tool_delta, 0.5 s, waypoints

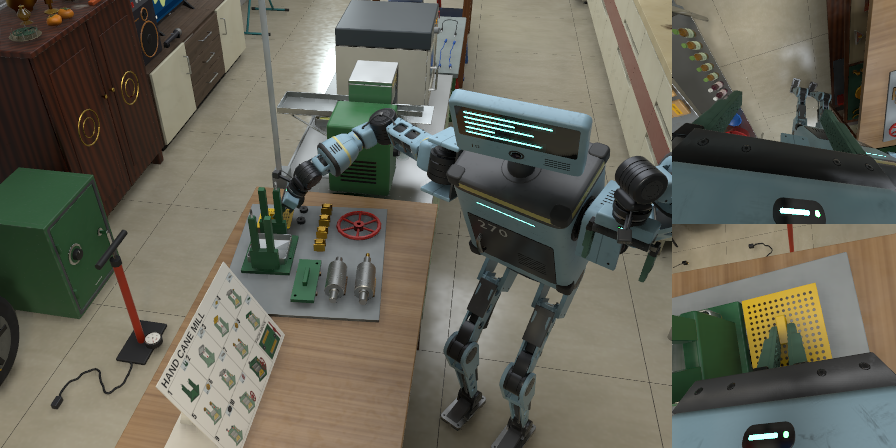R -249 1332 1763, -57 82 5, 10 1 100, 11. L 550 897 989, 0 100 0, -76 0 65, 110. Base. Camera 1390, -2 62 79, 100 3 0

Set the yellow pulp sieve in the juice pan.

R458497412499499500497 L499500500500500500500 B500500500
